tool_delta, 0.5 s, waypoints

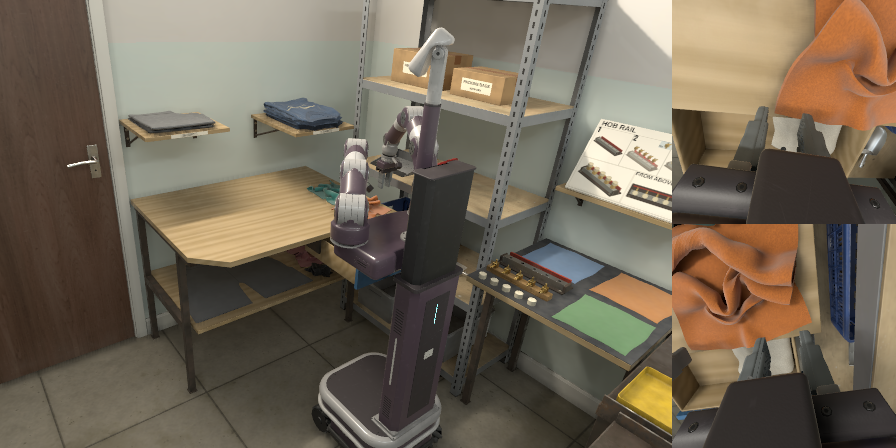R 276 808 2152, -5 100 5, 78 1 63, 34. L 137 881 2007, 7 100 6, 80 -9 59, 35. Base. Camera 1744, 3 43 90, 100 -6 0

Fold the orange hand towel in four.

R500500500 L500501537499500496500 B500500500
